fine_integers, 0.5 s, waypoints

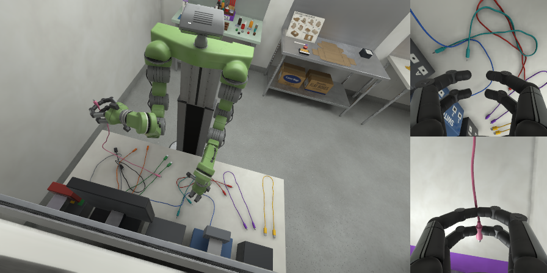R 442 -326 498, -20 -95 -23, 98 -21 1, 0, tips 18 -6 131, 18 4 130, -18 11 129, -18 -10 129. L 544 184 129, 2 4 -100, -92 40 0, 23, tips 18 19 131, 18 -20 130, -18 -20 131, -18 19 130. Base. Camera 893 155 1124, -59 -2 -81, -22 96 14
44232,-32633,49808,15555,12478,-12212,0,1753,-618,13056,1842,402,13008,-1842,1113,12904,-1842,-977,12911,54357,18384,12921,-16996,25986,349,2275,1847,1922,13084,1842,-1953,13040,-1842,-1955,13057,-1842,1879,13042,0,0,0

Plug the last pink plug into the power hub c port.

42050,-39934,37456,15129,14090,-10706,0,1850,1639,11006,1842,-2802,9843,-1842,-2080,10189,-1842,2153,10113,54279,5673,13723,-19077,25439,-481,2270,1847,1928,13083,1842,-1963,13032,-1842,-1965,13049,-1842,1877,13022,-4,9,2
